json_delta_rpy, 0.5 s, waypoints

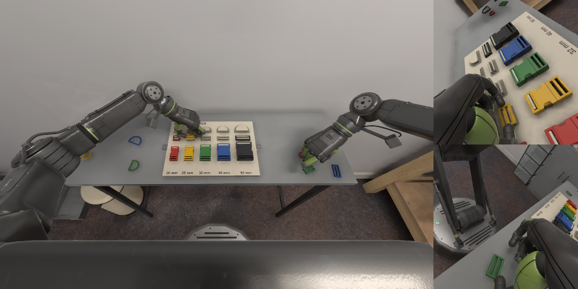R 348 -327 37, -14 -4 -99, -40 92 2, 31, tips 16 15 109, 16 78 108, 6 44 74, -9 40 66, -21 39 59. L 478 100 15, -7 2 -100, -2 100 3, 17, tips 17 -24 107, 17 -68 108, 6 -45 64, -10 -42 57, -22 -42 52. Base. Head 0 57. Camera 93 -1 569, 54 0 -84, 0 -100 0

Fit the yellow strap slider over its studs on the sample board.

{"right": {"rotation": {"roll": -0.1, "pitch": -0.3, "yaw": -0.4}, "grip": 0.28, "thumb": {"thumb_x": 0.0, "thumb_y": 2.4, "thumb_z": -2.4}, "index": {"index_x": 0.2, "index_y": -3.3, "index_z": -1.4}, "middle": {"middle_x": 0.0, "middle_y": 0.0, "middle_z": -0.9}, "ring": {"ring_x": -0.1, "ring_y": 0.1, "ring_z": -0.7}, "little": {"little_x": 0.1, "little_y": 0.0, "little_z": -0.9}}, "left": {"position": {"x": -0.1, "y": 0.2, "z": -4.0}, "rotation": {"roll": 0.1, "pitch": 0.4, "yaw": -0.4}, "grip": 0.13, "thumb": {"thumb_x": -0.4, "thumb_y": -1.3, "thumb_z": -1.6}, "index": {"index_x": -0.3, "index_y": 3.6, "index_z": -0.8}, "middle": {"middle_x": 0.0, "middle_y": -0.1, "middle_z": 0.0}, "ring": {"ring_x": 0.8, "ring_y": 0.5, "ring_z": 0.6}, "little": {"little_x": 0.6, "little_y": 0.9, "little_z": 0.5}}, "base": {"forward": 0.3, "left": -0.2, "turn_left": 0.0}}
